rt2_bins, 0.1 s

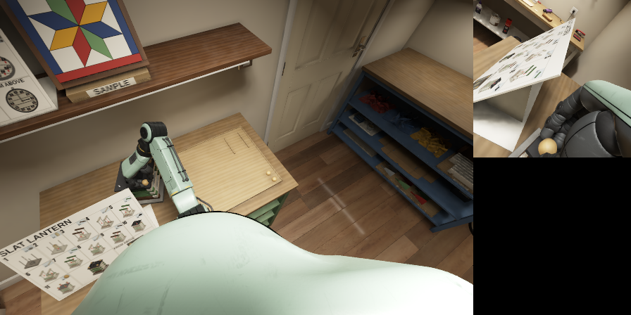R 578 220 189, 0 0 -100, -11 99 0, 17, tips 19 39 149, 31 74 150, 8 75 150, -13 48 80. Base. Camera 97 -23 936, 52 -18 -83, -33 -95 0

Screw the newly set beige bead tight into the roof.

0 128 128 128 128 128 95 254 128 129 128 128 127 128 128 128 128 128 128 128 128 128 128
